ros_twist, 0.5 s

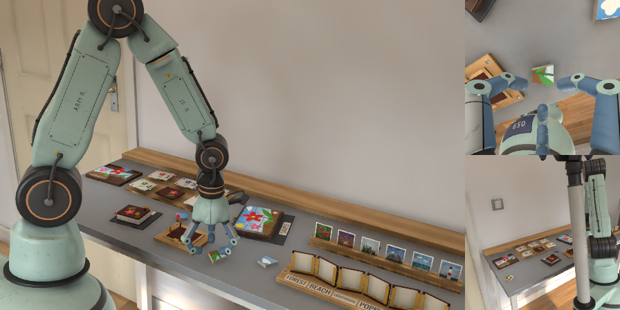R 210 -228 828, 0 0 -100, -87 -49 0, 47, tips 0 -32 133, 27 16 132, -27 16 133. Base. Camera -587 -695 1427, 83 43 -36, 47 -88 3

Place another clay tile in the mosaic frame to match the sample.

twist: {linear: {x: -0.002, y: -0.002, z: -0.038}, angular: {x: 0.00, y: 0.00, z: 0.02}}
gripper: {position: 0.047}
thumb: {thumb_x: 0.000, thumb_y: 0.000, thumb_z: 0.000}
index: {index_x: 0.000, index_y: 0.000, index_z: 0.000}
middle: {middle_x: 0.000, middle_y: 0.000, middle_z: 0.000}
cmd_vel: {linear: {x: 0.000, y: 0.000}, angular: {z: 0.000}}
